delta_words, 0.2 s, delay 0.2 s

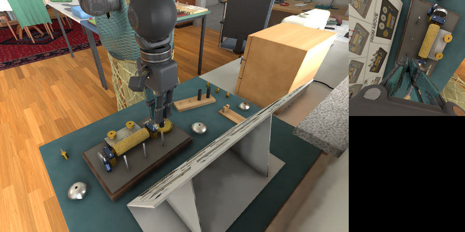R -37 312 375, 1 100 1, -68 0 73, 8. Base. Camera 470, 0 65 76, 100 1 0

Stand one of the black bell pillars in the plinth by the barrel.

R left 1 down 11 near 2 tipaway 0 close 8 B500500500
